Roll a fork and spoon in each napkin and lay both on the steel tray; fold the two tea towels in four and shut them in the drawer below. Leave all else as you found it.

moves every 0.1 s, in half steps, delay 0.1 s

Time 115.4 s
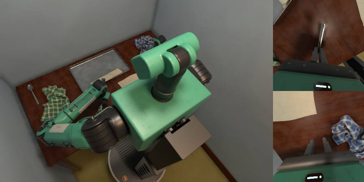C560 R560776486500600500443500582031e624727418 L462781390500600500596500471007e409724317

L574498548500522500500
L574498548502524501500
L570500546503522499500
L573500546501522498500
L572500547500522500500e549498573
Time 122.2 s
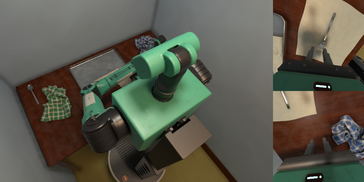C560 R560776486500600500443500582031e624727418 L513781433500600501571501430031e449718366

L398486476500480500500
L401488475499480502503
L405492476499480502500
L409494476500480500500
L417494476500480500500
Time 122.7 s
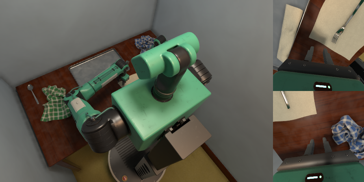C560 R560776486500600500443500582031e624727418 L485777426499600501584501445034e426718352

L418494478500480500500e450490463
L420494479498480499500
L417494479500480500500
L418496478500480500500
L417496476500480500500
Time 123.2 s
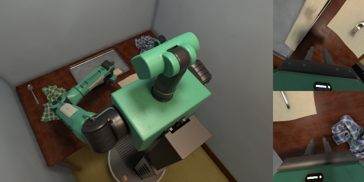C560 R560776486500600500443500582031e624727418 L464776421500600501592501462034e414716341

L417496476500480500500
L417496476500482500500
L418496478500482500500
L417496476500480500500
L418498475500480500500e470482462
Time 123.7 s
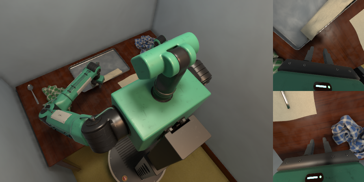C560 R560776486500600500443500582031e624727418 L444775416500600501597500476034e406714331

L418498475499480502500
L417498476500480500500
L418498478500482500500
L432500479500484500500
L453498484500488500500
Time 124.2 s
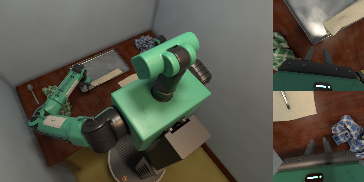C560 R560776486500600500443500582031e624727418 L422775410500600500600500494034e399710321

L474498489
L491498496
hold
hold
hold
B506500500
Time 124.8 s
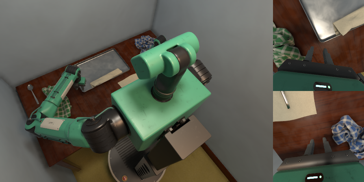C560 R560776486500600500443500582031e624727418 L416775408500600500600500500034e397709318

B518500500
B532500500
B541500501
B543500501
B538500501
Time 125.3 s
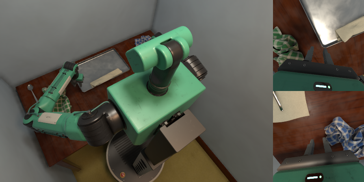C560 R554776495500600500443500582031e617727428 L409775417500600500600500500034e391709327

B526500500
hold
hold
hold
hold
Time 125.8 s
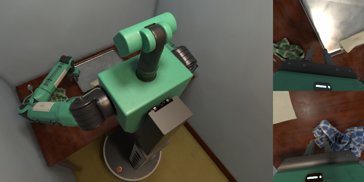C560 R547776504500600500443500582031e612727436 L403775426500600500600500500034e384709335

hold
hold
hold
hold
hold
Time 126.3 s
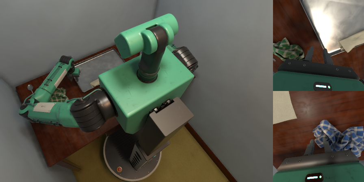C560 R547777504500600500443500582031e611727437 L403775427500600500600500500034e385709336

hold
L496500499
L481500499500496500500
L462500498500490500500
L439500494500484500500
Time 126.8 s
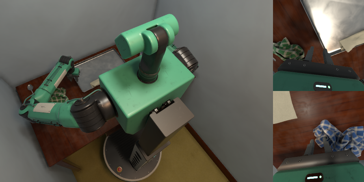C560 R547776504500600500443500582031e611727437 L402775426500600500600500501034e384708336

L420502493500480500500
L410504489500478500500
L410506489500478500500
L413506486500478500500
L415506485500478500500
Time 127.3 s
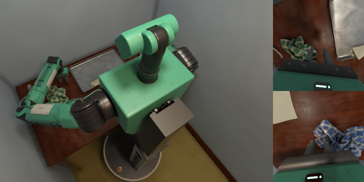C560 R547776504500600500443500582031e611727437 L379776424500600500598500520034e382706332

L414506480500478500500
L416506478501478503500
L414506472501480503500e491486499
L416508471500482500500
L411506467500482500500
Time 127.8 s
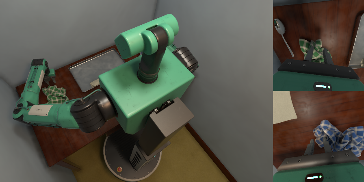C560 R547776504500600500443500582031e611727437 L359778420500600500593500537034e381704331

L415508465500482500500
L417510465500482500500
L420514464501482503500
L426518466501484503500
L437522468499486502500
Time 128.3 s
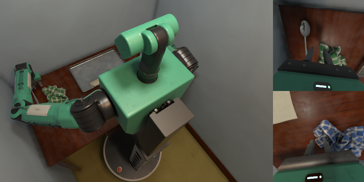C560 R547776504500600500443500582031e611727437 L337781411501600500586499552034e380702331

L454528475500490500500
L473528483500494500500
L488518492
L498504496
hold
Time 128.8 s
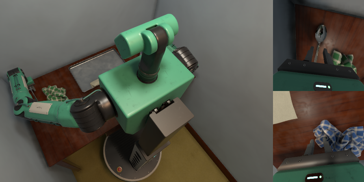C560 R547776504500600500443500582031e611727437 L326788405501600500581499558034e381703337

hold
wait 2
L503498499
hold
L503498499
hold
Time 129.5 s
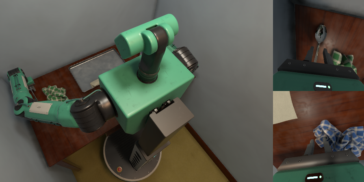C560 R547776504500600500443500582031e611727437 L326788406501600500581500558034e381703337

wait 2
L501506498
L501514498502500501497
L501518498
L501516496
L501516496499498502500
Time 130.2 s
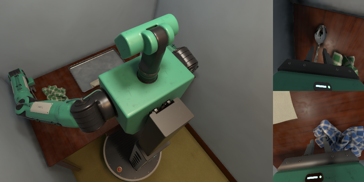C560 R547776504500600500443500582031e611727437 L326791406500600500581500558031e383704338

L499516497
L501510498
hold
hold
hold
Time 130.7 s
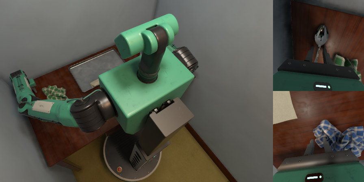C560 R547776504500600500443500582031e611727437 L326794406500600500581501559031e384705340

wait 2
L501500498
hold
L501502498
L501502498
L503502499
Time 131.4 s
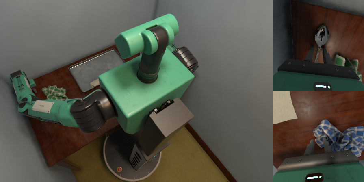C560 R547776504500600500443500582031e611727437 L326795405500600500581501559031e384705341

L501498498
hold
hold
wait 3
L503498499500500500489
hold
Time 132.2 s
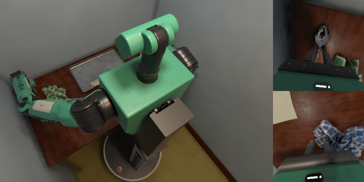C560 R547776504500600500443500582031e611727437 L326795406500600500581500559022e384705341

hold
hold
L502498497502500501490
hold
hold
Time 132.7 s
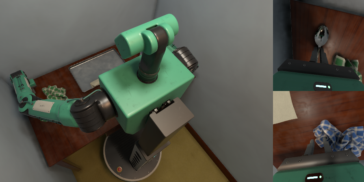C560 R547776504500600500443500582031e611727437 L326795406499600500581500559010e384706340

hold
L501498498500500500490
hold
hold
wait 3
L505476496
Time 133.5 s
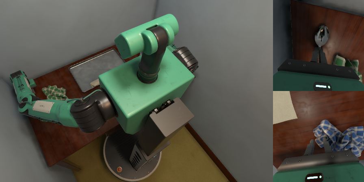C560 R547776504500600500443500582031e611727437 L326795406499600500581500559006e384705341

L508452496
L515434493498502499500
L528432495499504497500
L549438503499508497500
L568454511501512498500
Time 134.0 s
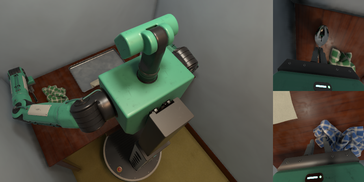C560 R547776504500600500443500582031e611727437 L329783405499600500582501558006e380703331

L586466520501516498500
L597474526501516498500e497500486
L601482523500518500500
L599488522500518500500
L596496520499520497500
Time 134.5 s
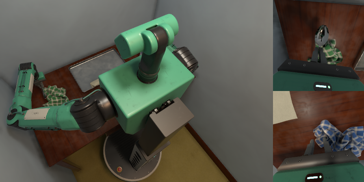C560 R547776504500600500443500582031e611727437 L350775410500600500589500546006e378702323

L590498518499520497500
L590498518500522500500
L591498517500522500500
L589496515500522500500
L592496518501522498500
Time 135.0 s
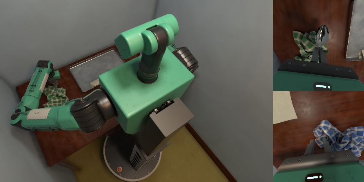C560 R547776504500600500443500582031e611727437 L376775416500600499596500527006e381707325

L591496517501522498500
L592498515500522500500e512510525
L593498513500522500500
L590498514500520500500
L572498511501516498500
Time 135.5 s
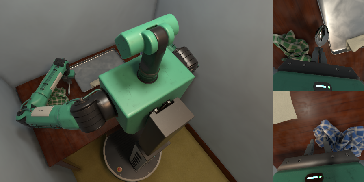C560 R547776504500600500443500582031e611727437 L400775421500600500600500507006e385710331

L551498506501512498500
L525498503
L508498498500502500500
hold
hold
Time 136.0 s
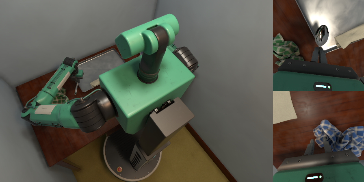C560 R547776504500600500443500582031e611727437 L409775423500600500600500500006e386712333

hold
hold
hold
L498498496
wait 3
L519498501500506500500
L541498504500510500500
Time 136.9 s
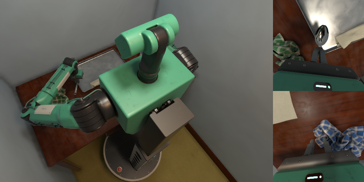C560 R547776504500600500443500582031e611727437 L409775423500600500600500500006e386711333

L569500509502516501500
L585502510500522500500
L594502512500524500500
L597500511501524498500
L595502510501524498500e531514546
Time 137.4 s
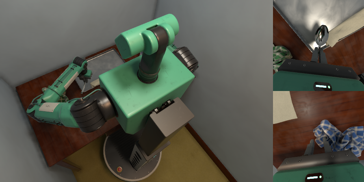C560 R547776504500600500443500582031e611727437 L429775426500600500598500482006e393716342

L592504511500524500500e532512549
L591504512500522500500e536514549
L594504512501522498500e542516548
L591504512503524499500
L594504512503524499500
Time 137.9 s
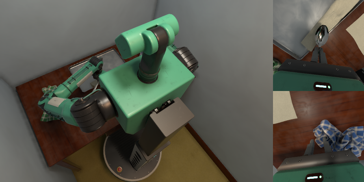C560 R547776504500600500443500582031e611727437 L453777430500600500593500462006e402720355

L592506511500524500500
L594506512500524500500
L593506513500524500500
L592506511501522498500
L595506510501522498500
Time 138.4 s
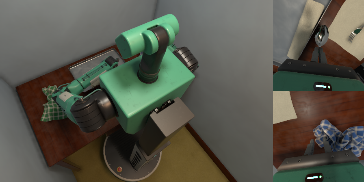C560 R547776504500600500443500582031e611727437 L475779433500600500583500445006e414722365

L592506511503522499500
L595506510502522501500
L597508511500520500500
L595510510500520500500e574496544
L591514512501520498500e573494538
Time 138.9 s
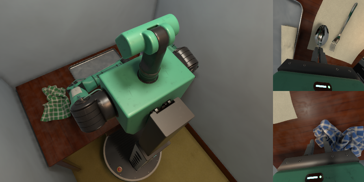C560 R547776504500600500443500582031e611727437 L503782437500600500570500428006e435724378

L586518513501520498500
L577524512501518498500
L559528509503514499500
L537526506503508499500
L516516501500504500500
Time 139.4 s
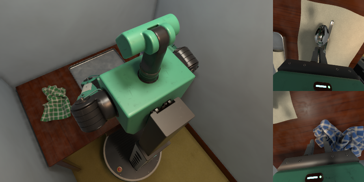C560 R547776504500600500443500582031e611727437 L523789441500600500557500418006e451724383

hold
hold
hold
L501504498
L501510498501498498500
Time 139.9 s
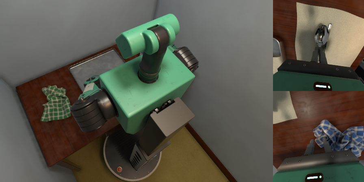C560 R547776504500600500443500582031e611727437 L524790441500600500557500418006e452724383

L502514497
L499512497502498501500
L499506497
hold
hold
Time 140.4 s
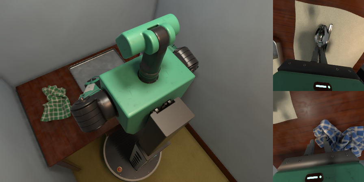C560 R547776504500600500443500582031e611727437 L524794441500600501558501418006e453725383

L499500497
hold
L499502497
L499502497
L499504497
hold
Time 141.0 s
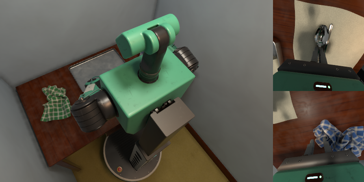C560 R547776504500600500443500582031e611727437 L524794441500600501558501418006e454725382

L499502497
L499502497
L499504497
L499504497
hold
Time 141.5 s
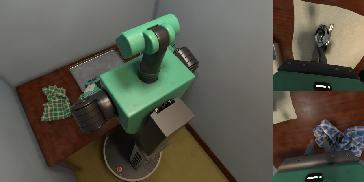C560 R547776504500600500443500582031e611727437 L524796441500600501558501418006e454725382

L499502497
L499502497
L499504497
L499498497
hold
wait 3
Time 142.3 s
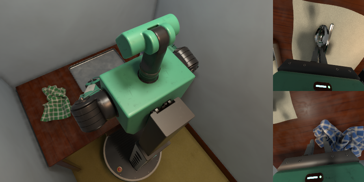C560 R547776504500600500443500582031e611727437 L524796441500600500558501418006e454725382

hold
L499498497500500500510
L499498497500500500503
L500496500500500500506
hold
L499496497
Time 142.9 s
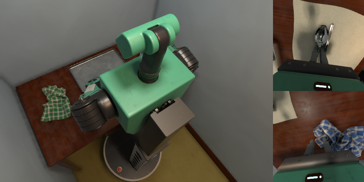C560 R547776504500600500443500582031e611727437 L524796441500600500558500418013e455725382

hold
hold
hold
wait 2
R500498490 L499480497
R501502481 L499462497500498500503
